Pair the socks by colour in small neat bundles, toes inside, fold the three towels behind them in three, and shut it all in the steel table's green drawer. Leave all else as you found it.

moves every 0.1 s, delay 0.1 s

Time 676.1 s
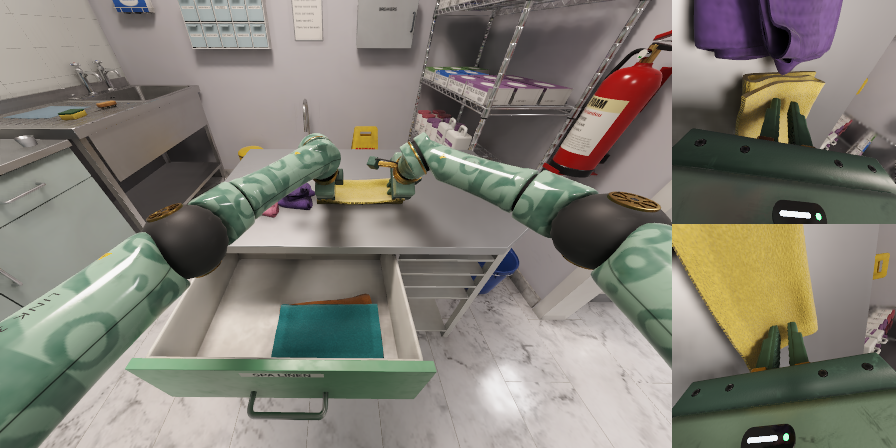C540 R541591397495576564500436577012e580545299 L496589397509576564501436576012e453549300 E500540

R500503499
hold
L500501500
R500502500
hold
L500502500
hold
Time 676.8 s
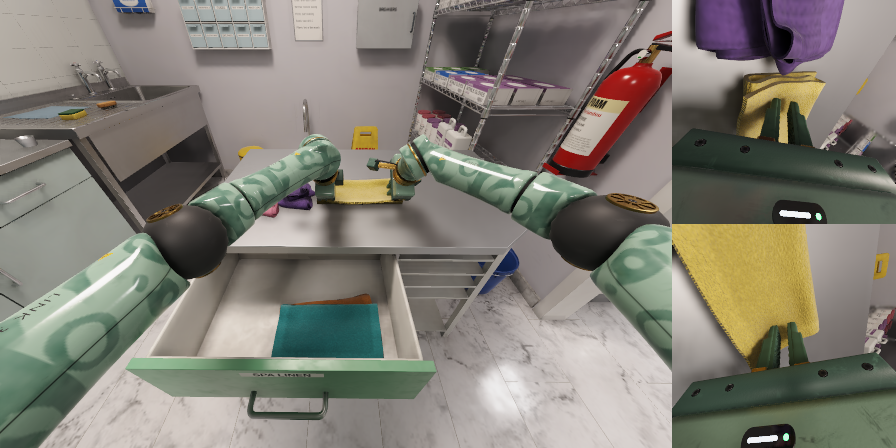C540 R541591397495576565500435576012e580545299 L496589397509576564501435576011e453550300 E500540

hold
hold
R500503497 L500501498
R500503493 L500501494
R499502488 L500502488499500500500
R500502483 L500502483
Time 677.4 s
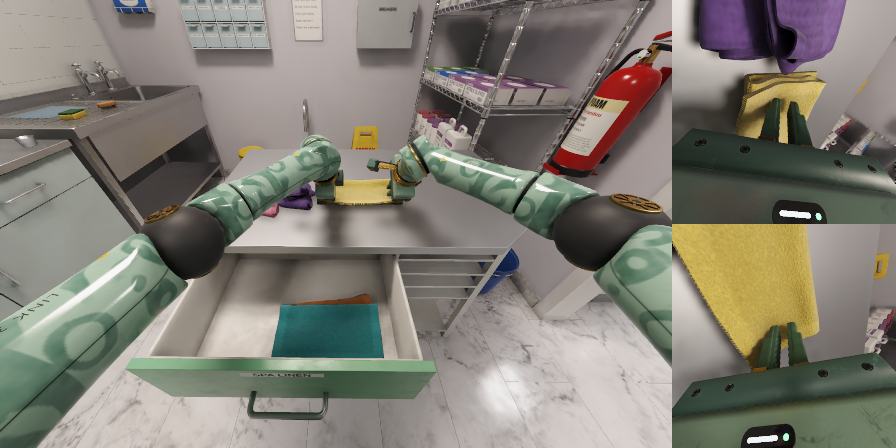C540 R541591396495576565500435576011e581545298 L496589396509576564501435576011e451550300 E500540

R500503480 L500502480
R501502479 L500502479
R500502479 L500502479
R500503479 L500502479
R500503479 L500502479
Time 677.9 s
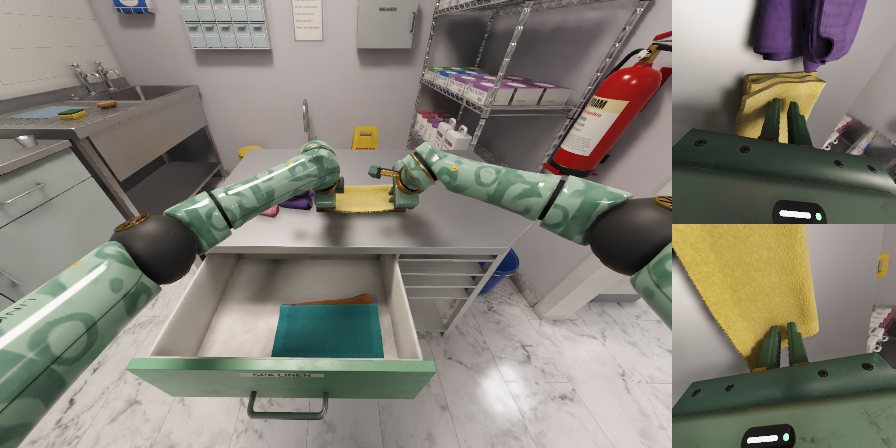C540 R541591386495576565500435576011e590544295 L496589387509576564501435576011e440554301 E500540

R500503478 L500502479
R500503478 L500502479
R500503479 L500502479
R500503479 L500502479
R501503479 L499502479
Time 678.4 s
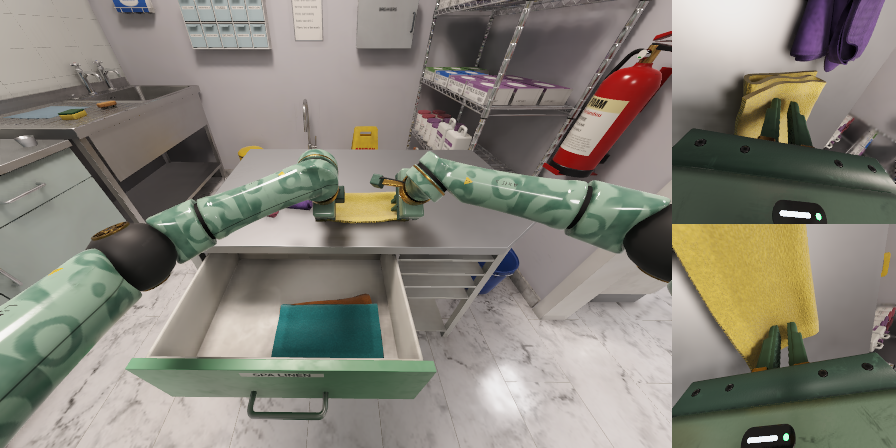C540 R541591376495576565500435576011e597543292 L496589376509576564501435576011e432557300 E500540

R500503478 L500502479
R500503478 L500502479
R500503478 L500502479
R501503479 L500502479
R500503479 L500502479
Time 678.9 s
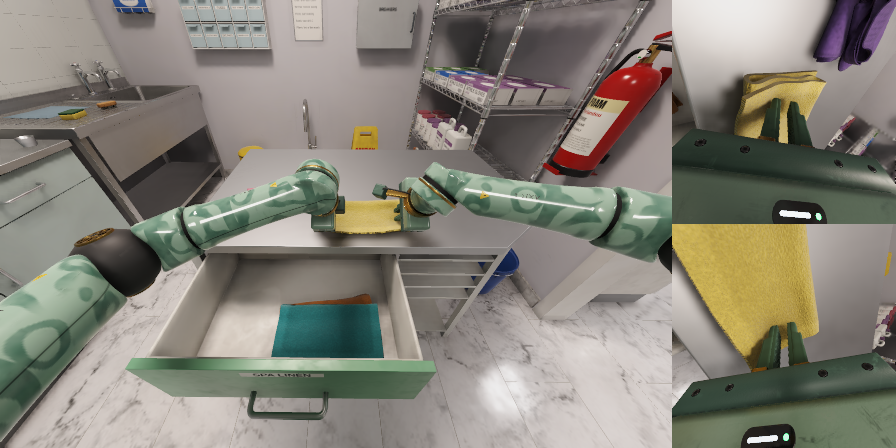C540 R541591365495576565500435576011e603542289 L496590365509576564501435576011e426558299 E500540

R500503479 L500502479
R500503478 L500502479
R501503478 L500502479
R500503481 L500502481
R500503485 L500502485
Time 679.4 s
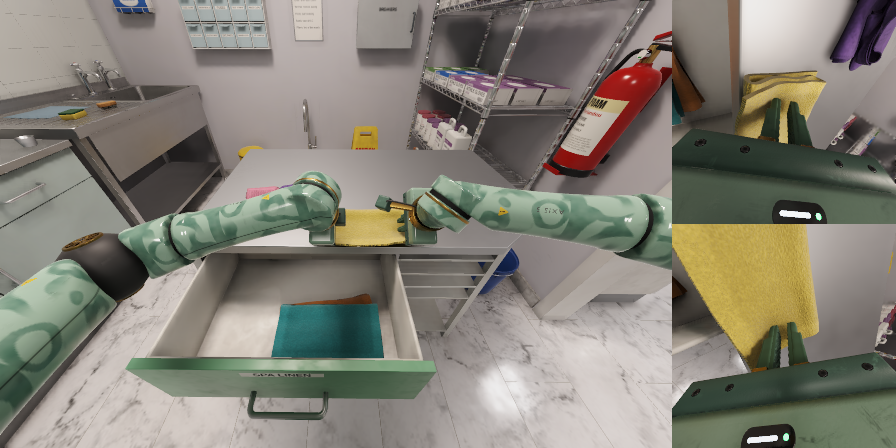C540 R541591355495576565500435576011e607541285 L496590355509576564501435576011e423559298 E500540

R500503490 L500502490
hold
hold
hold
hold
R501503498 L501502499
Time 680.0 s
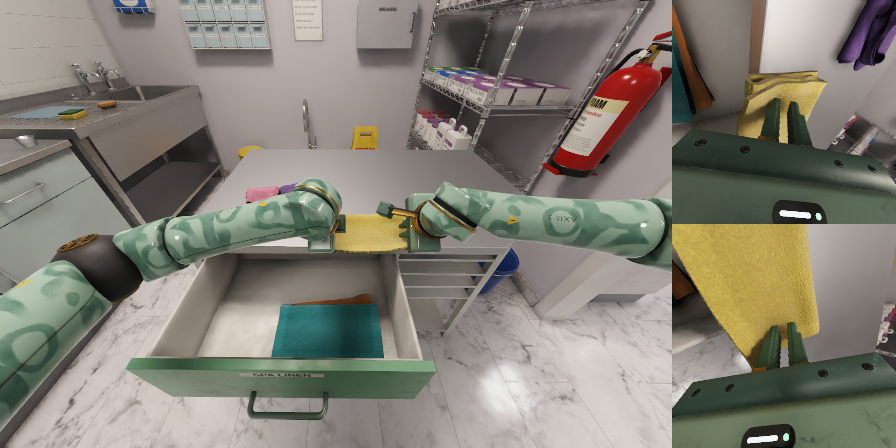C540 R541591351495576565500435576011e608541284 L496590351509576564501436576011e422560298 E500540

R500503496 L501502497
R500503494 L501502495
R501503492 L500502493
R501503493 L500502493
R500503494 L500502494
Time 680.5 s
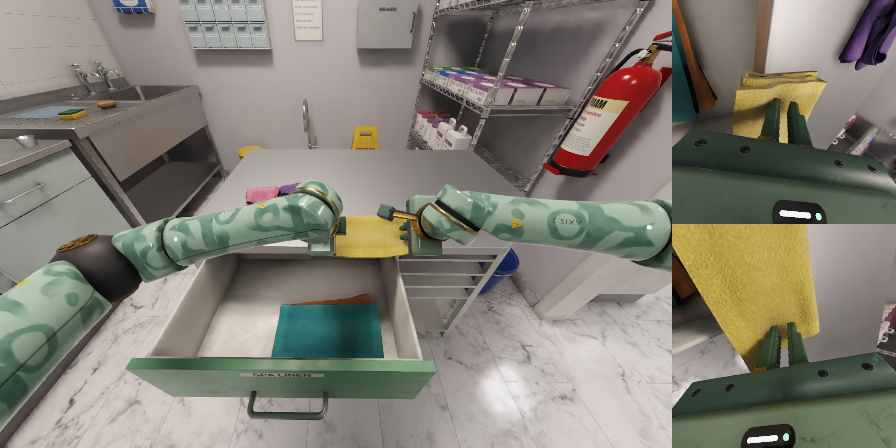C540 R541591348495576565500435576011e609541284 L496590349509576564501436576011e422560298 E500540

R500503496
hold
hold
L500499500500500500500
L500495499
L500490499499500500506
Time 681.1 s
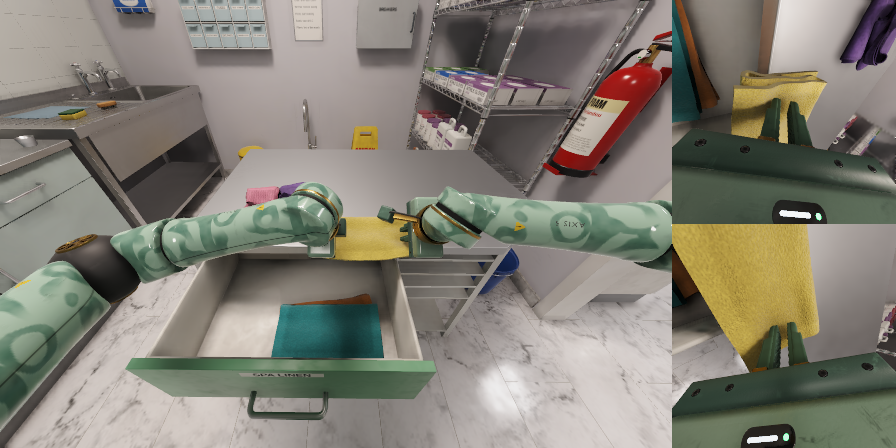C540 R540591347495576565500435576011e609541284 L496590348509576564501435576011e421560298 E500540

L500485498
L501482495500500499517
L501482488
L501484482500499500518
L502490478
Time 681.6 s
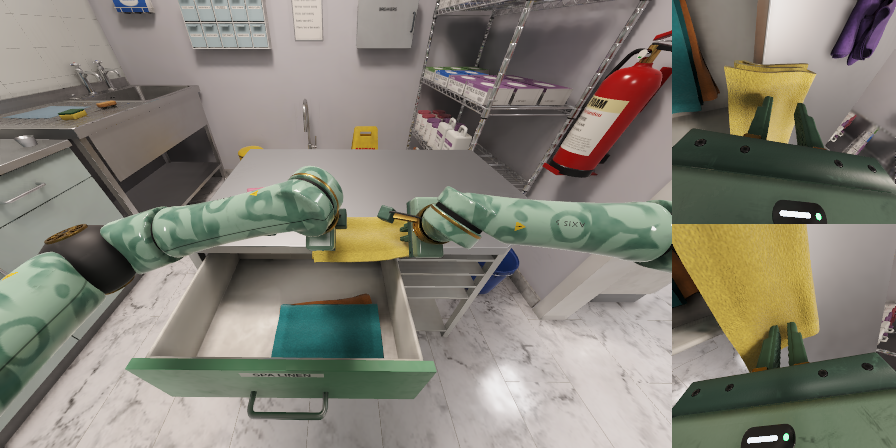C540 R540591347495576565500435576011e609541284 L496582345510576564500436577030e421555298 E500540

L502497479500500500528
L502508482
L502517486500500500504
L501520494
L500518500
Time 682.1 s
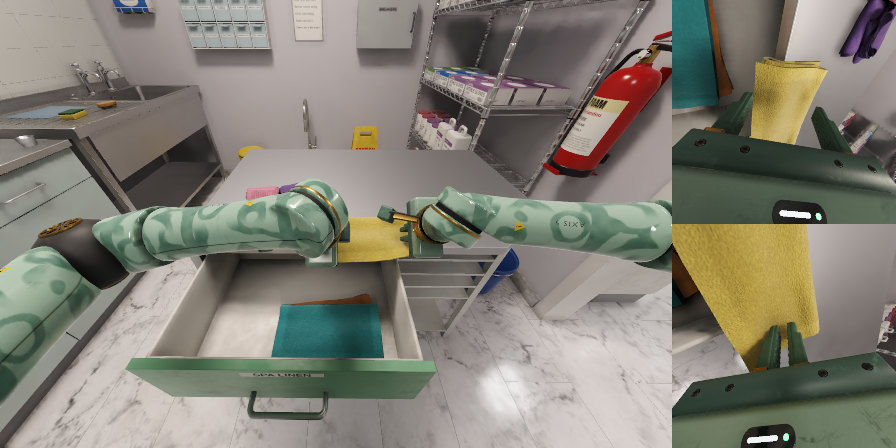C540 R540591347495576565500435576011e609541284 L497583335509576564500436576080e421554299 E500540

L500514504
L500511505
L500506504
hold
hold
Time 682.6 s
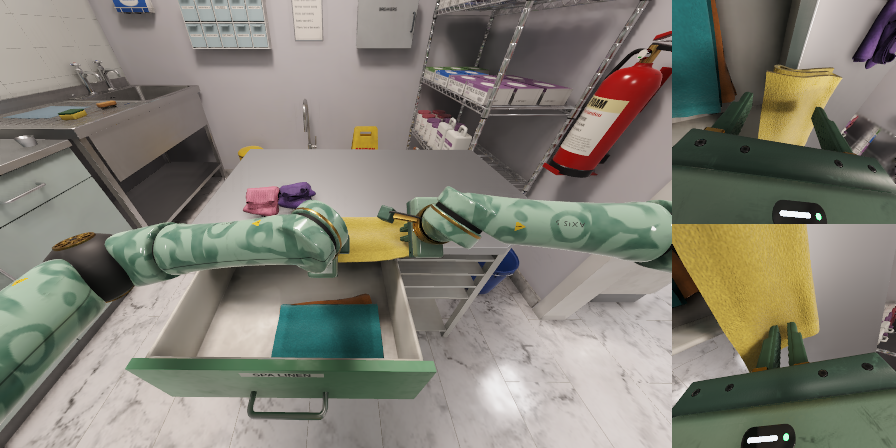C540 R540591347495576565500435576011e609541284 L497590337509576564500436577080e421559297 E500540

hold
L499504501500500501503
L498508503500500501504
L499511506
L499511509
